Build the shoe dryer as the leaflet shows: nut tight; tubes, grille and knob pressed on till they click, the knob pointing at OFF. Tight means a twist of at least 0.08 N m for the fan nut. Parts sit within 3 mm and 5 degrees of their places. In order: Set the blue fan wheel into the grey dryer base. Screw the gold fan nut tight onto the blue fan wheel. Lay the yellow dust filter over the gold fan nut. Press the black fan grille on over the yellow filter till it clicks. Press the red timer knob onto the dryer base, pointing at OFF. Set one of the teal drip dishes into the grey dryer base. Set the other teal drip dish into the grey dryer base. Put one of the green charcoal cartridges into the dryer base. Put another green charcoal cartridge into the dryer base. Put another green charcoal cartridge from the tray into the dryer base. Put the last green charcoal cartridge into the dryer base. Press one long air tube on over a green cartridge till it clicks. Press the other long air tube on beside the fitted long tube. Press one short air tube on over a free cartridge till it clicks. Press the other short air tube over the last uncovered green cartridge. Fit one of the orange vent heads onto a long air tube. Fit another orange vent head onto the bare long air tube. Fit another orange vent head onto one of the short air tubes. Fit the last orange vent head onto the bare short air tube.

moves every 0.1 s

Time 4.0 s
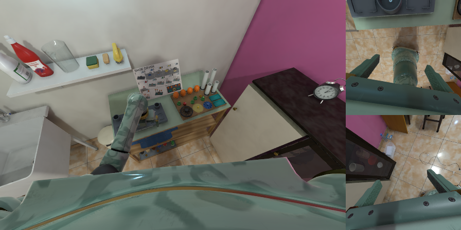C558 R609716226549585480446511416110e571607202 L465657327500600500600501508110e448613258 E495558

R499519446489494506500e505498498
R497517445489495506500e504498499
R496515444490495507500
R495513445490496507500
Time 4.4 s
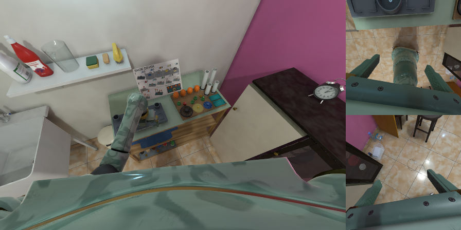C558 R607723203543585470453493412110e572607202 L465657327500600500600500508110e448613258 E495558

R495511447490496507500
R495509457491497506500
R497506469493498504500
R498503483496499502500
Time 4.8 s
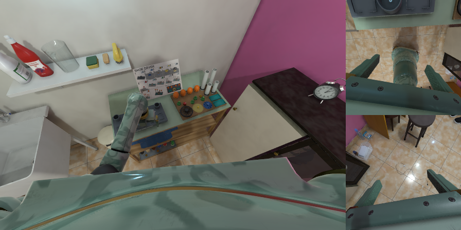C558 R606726188539584463457481412110e573608205 L465657327500600500600500508110e448613258 E495558

R499501493
hold
hold
hold
L501499501
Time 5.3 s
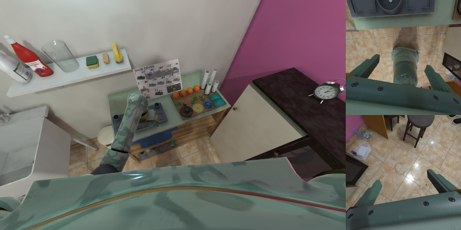C558 R606726186539584462458479412110e573609206 L465657327500600500600500508110e448613258 E495558

L504495506502501499500e497498504
L511488514505502498500e493496510
L518480522508502497500e489494517
L525472528510503496500e485490524
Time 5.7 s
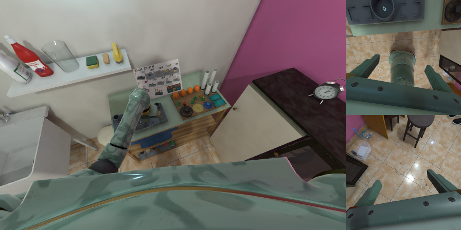C558 R606726186539584462458479412110e573609206 L471651334503600508600497505110e446611262 E495558

R500500500 L530467529511504495500e481486530
L534465526510506494500e477481534
L534467521508506494500e473476537
L529470514506505495500e471470538
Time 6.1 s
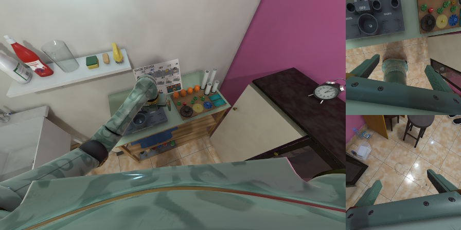C558 R606726186539584462458479412110e573609206 L484637344510597521599490497110e437604276 E495558

L521477506503503496500e468465537
L511484499499501497500e466460534
L497492495495498499500e466456531
L484498492493494501500e466453527
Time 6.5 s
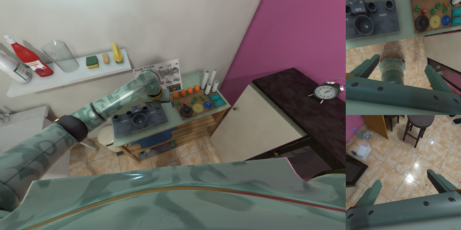C558 R606726186539584462458479412110e573609206 L487631344512597519599488498110e424588290 E495558

L472502491491489503500e467452521
L462503492490485503500e469453515
L457503493490483503500e471455510
L455502493490482503500e474459506
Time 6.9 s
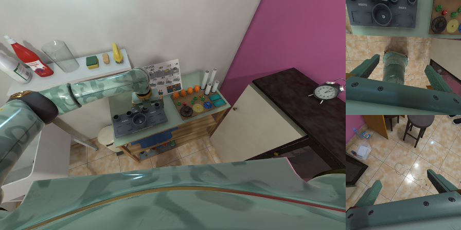C558 R606726186539584462458479412110e573609206 L472632341505599509598494520110e411569297 E495558

L458500494492482503500e479465503
L463498495493483503500e482469500
L470498496495485502500e486475499
L479498497496489502500e492485499
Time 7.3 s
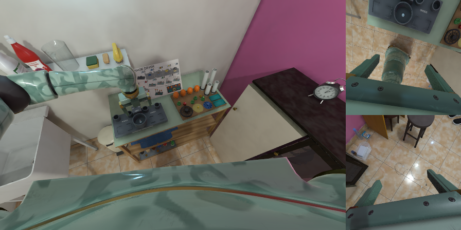C558 R606726186539584462458479412110e573609206 L458632340501600501590499543110e403556297 E495558

L489499498498494501500e495491499
Le499497500
hold
L500500500
hold
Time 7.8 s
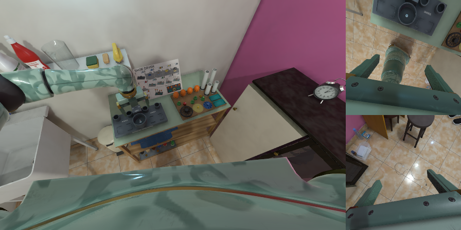C558 R606726186539584462458479412110e573609206 L456632339500600500589500546110e402554297 E495558

hold
B502499498
B505496495
B509493492
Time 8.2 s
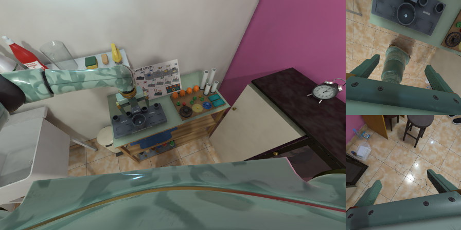C558 R606726186539584462458480412110e573609206 L456632340500600500589500546110e402554297 E495558

L501500501 B513491489
B516489486
B519487483
B522485481
